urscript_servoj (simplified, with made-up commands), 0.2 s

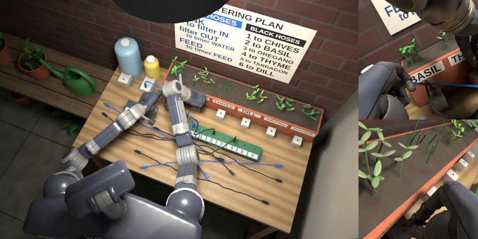R joints -7 60 -18 48 -23 -103 97, 659 -191 939, 18 2 -98, 11 -99 0, 0, tips 14 39 125, 22 45 124, 6 55 126, -10 42 60, -21 40 55. L joints 23 44 -63 92 18 -50 40, 603 -17 972, 33 -35 -88, -88 22 -42, 26, tips 16 -18 106, 16 -75 108, 6 -44 74, -10 -40 66, -22 -39 59. Torso joints 589. Base. Camera -111 -236 2372, 42 7 -91, 14 -99 -2
right: servoj([-0.1136, 1.0414, -0.3125, 0.8422, -0.4042, -1.7960, 1.7007])
right: rq_move(255)
right: set_thumb([0.014, 0.039, 0.125])
right: set_index([0.022, 0.045, 0.124])
right: set_middle([0.006, 0.055, 0.126])
right: set_ring([-0.010, 0.042, 0.060])
right: set_little([-0.021, 0.040, 0.055])
left: servoj([0.4091, 0.7764, -1.1011, 1.5979, 0.3076, -0.8771, 0.7059])
left: rq_move(186)
left: set_thumb([0.016, -0.018, 0.106])
left: set_index([0.016, -0.075, 0.108])
left: set_middle([0.006, -0.044, 0.074])
left: set_ring([-0.010, -0.040, 0.066])
left: set_little([-0.022, -0.039, 0.059])
set_torso([0.589])
set_base([0.000, 0.000, 0.0000])

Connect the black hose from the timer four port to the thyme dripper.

right: servoj([-0.1076, 1.0180, -0.3143, 0.8853, -0.4082, -1.8145, 1.6931])
right: set_thumb([0.016, 0.046, 0.123])
right: set_index([0.023, 0.047, 0.124])
right: set_middle([0.006, 0.051, 0.124])
right: set_ring([-0.010, 0.042, 0.059])
left: rq_move(187)
left: set_thumb([0.016, -0.019, 0.107])
left: set_middle([0.006, -0.043, 0.074])
left: set_little([-0.021, -0.039, 0.059])
